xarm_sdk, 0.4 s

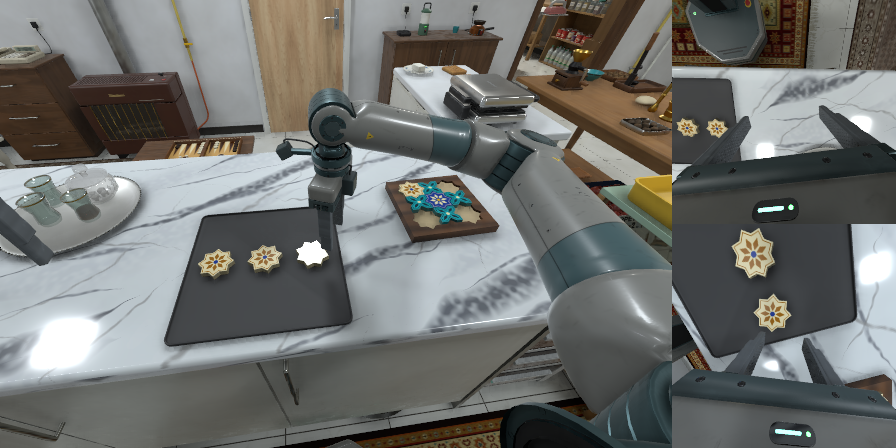R 546 -141 971, 0 0 -100, 83 -56 1, 69. L 503 379 1102, 0 0 -100, 0 100 0, 128. Base. Head -17 44. Camera 134 -22 1414, 68 -21 -70, -29 -96 0
right.set_servo_cartesian([546.3, -141.0, 970.5, 179.7, 0.0, 56.2])
right.set_gripper_position(461)
left.set_servo_cartesian([502.8, 379.1, 1101.6, -179.9, -0.1, 180.0])
left.set_gripper_position(850)
base.move(0.0, 0.0, 0.0)
head.move(-17.0, 44.1)

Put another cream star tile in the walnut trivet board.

right.set_servo_cartesian([532.1, -116.5, 950.3, 180.1, 0.1, 59.9])
left.set_servo_cartesian([502.7, 378.9, 1101.7, -180.0, -0.1, 180.0])
base.move(0.0, 0.1, 0.0)
head.move(-16.9, 44.1)
